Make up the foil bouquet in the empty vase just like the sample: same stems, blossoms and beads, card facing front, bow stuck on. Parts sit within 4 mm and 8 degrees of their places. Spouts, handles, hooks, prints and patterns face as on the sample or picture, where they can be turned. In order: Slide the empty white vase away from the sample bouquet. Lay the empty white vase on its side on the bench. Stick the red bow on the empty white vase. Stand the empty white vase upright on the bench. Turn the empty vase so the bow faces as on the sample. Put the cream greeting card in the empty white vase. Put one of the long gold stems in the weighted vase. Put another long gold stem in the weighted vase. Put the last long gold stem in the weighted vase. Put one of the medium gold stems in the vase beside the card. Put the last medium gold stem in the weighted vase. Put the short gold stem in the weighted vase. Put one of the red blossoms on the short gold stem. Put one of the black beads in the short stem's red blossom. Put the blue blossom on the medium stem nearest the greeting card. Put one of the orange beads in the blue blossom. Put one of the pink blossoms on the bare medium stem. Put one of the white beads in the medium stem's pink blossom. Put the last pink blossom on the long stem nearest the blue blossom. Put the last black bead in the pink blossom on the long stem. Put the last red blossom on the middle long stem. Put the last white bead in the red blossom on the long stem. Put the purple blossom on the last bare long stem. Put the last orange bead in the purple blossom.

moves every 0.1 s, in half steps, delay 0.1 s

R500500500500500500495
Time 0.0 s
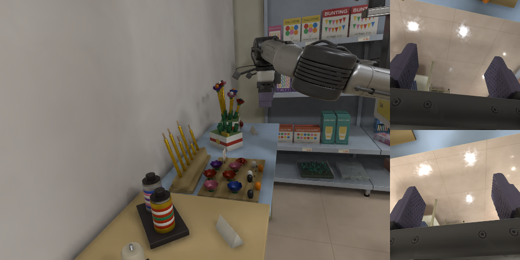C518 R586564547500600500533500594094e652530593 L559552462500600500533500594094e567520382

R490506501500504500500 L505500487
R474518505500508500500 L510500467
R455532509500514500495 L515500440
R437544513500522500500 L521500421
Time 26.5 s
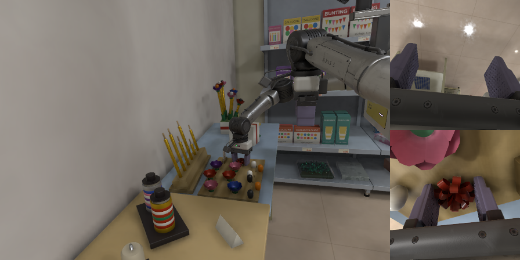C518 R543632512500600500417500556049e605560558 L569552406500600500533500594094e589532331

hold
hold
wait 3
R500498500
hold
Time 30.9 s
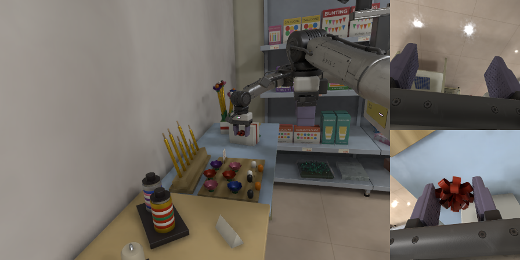C518 R552605546500600500417500556047e623543582 L569552406500600500533500594094e589532331

R530470613e558482546
R530474615e559482541
R530478613
R526484604
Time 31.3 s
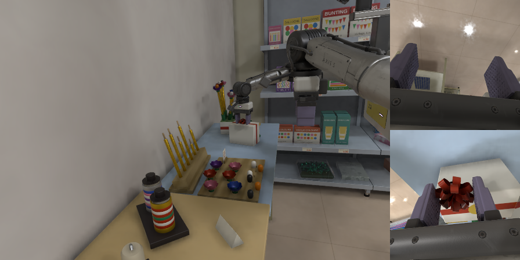C518 R557600568500600500417500556047e633540590 L569552406500600500533500594094e589532331

R523492590
R515510557
R507522523
R501516506
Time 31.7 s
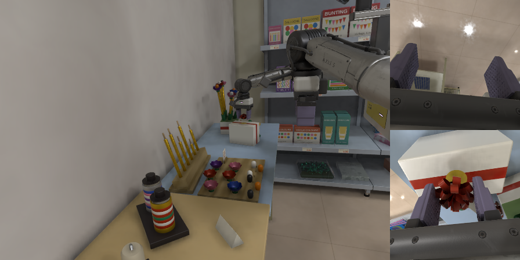C518 R561600584500600500417500556047e641541595 L569552406500600500533500594094e589532331

R500506500
hold
hold
R500512500
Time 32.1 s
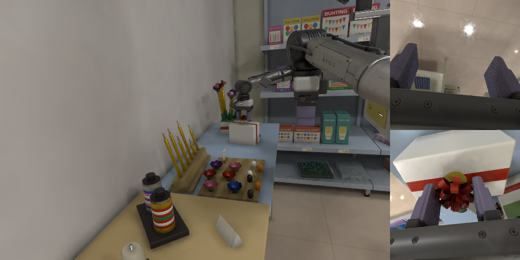C518 R561601585500600500417500556047e641542595 L569552406500600500533500594094e589532331

R498524498
R500524498e498504498
R500518500
hold
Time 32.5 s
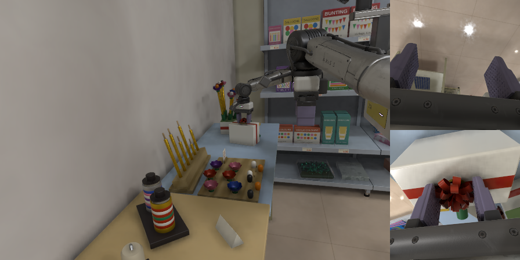C518 R561605584500600500417500556047e641543595 L569552406500600500533500594094e589532331

R500504500
hold
hold
R500500500500500500510
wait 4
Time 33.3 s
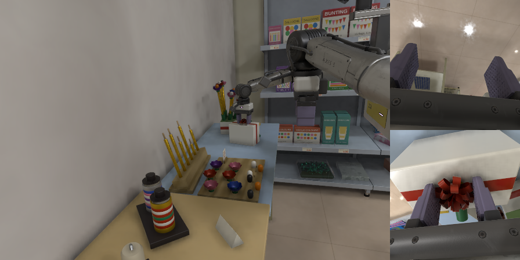C518 R561605584501600500417501556051e640543595 L569552406500600500533500594094e589532331

R500506500500500502497
R500500500
hold
hold
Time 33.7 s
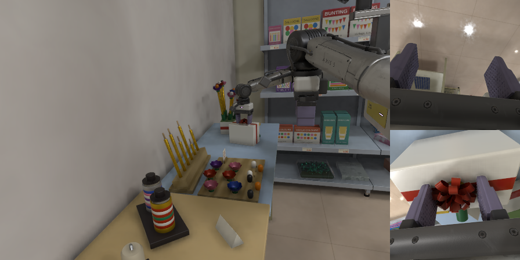C518 R561606585500600500417500556054e641544595 L569552406500600500533500594094e589532331

R500498500500500500505
hold
R500496500
R500496500
R500492500
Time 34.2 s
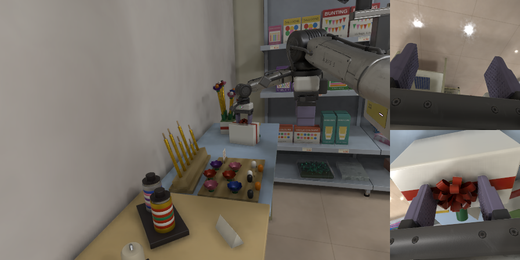C518 R561606585500600500417500556059e641544595 L569552406500600500533500594094e589532331

R500486500
R500478500
R500474500502500500500
R500476498
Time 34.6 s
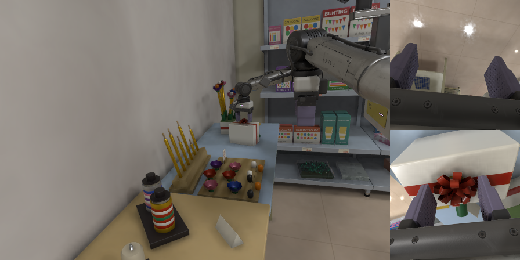C518 R561603585500600500417500556059e641542595 L569552406500600500533500594094e589532331

R500482498
R500490500
hold
hold
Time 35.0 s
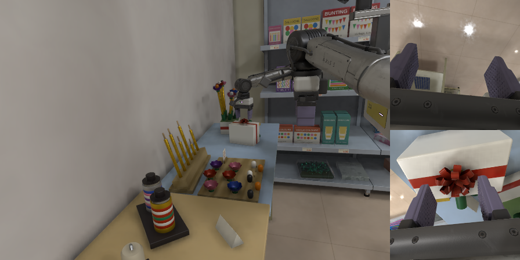C518 R561599585500600501417500556059e641541595 L569552406500600500533500594094e589532331

hold
R498500500500500500497
hold
hold
hold
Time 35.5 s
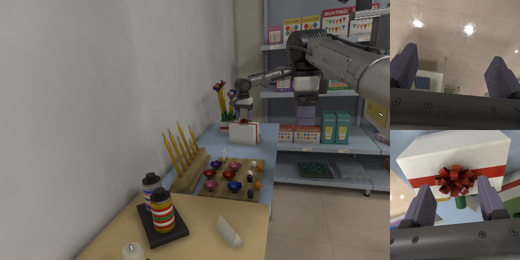C518 R561599585500600501417500556059e641541595 L569552406500600500533500594094e589532331

R502500500500500500497
hold
R500498500500500500497
hold
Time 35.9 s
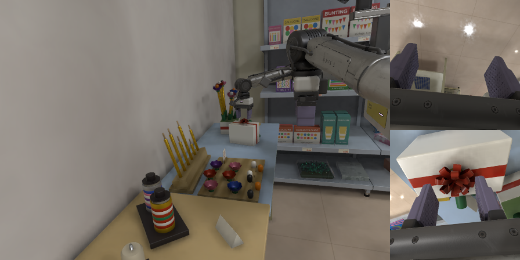C518 R561598585500600501417500556050e641541595 L569552406500600500533500594094e589532331

R500500500500500500497
hold
R500500500500500500497
hold
